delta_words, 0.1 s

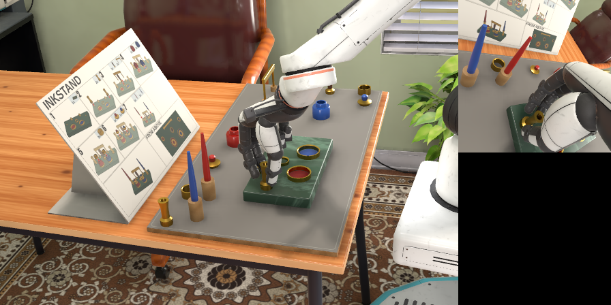R 15 695 1123, 1 100 -1, -50 1 87, 21, tips 22 45 177, 33 87 178, 9 88 178, -14 57 93, -30 56 84. Camera 1513, -4 50 87, 100 8 0

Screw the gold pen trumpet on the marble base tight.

R right 1 up 2 away 1 tipaway 1 ccw 19 tipleft 1 open 1t500500500i500501500m500500500r500500500l500500500
